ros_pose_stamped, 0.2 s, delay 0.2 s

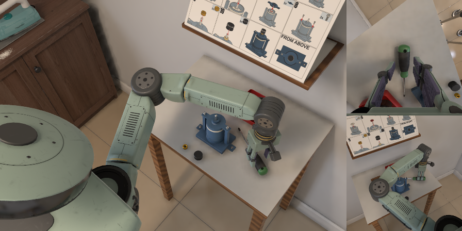R 666 -175 58, 1 1 -100, -86 51 0, 45. Base. Camera 140 -396 1064, 38 45 -81, 66 -74 -10
pose: {position: {x: 0.6660, y: -0.1749, z: 0.0576}, orientation: {x: -0.495, y: 0.869, z: 0.003, w: 0.005}}
gripper: {position: 0.0445}
base: {forward: 0.0000, left: 0.0000, turn_left: 0.000}

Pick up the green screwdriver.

pose: {position: {x: 0.6666, y: -0.1747, z: 0.0227}, orientation: {x: -0.495, y: 0.869, z: 0.002, w: 0.005}}
base: {forward: 0.0001, left: 0.0002, turn_left: 0.000}
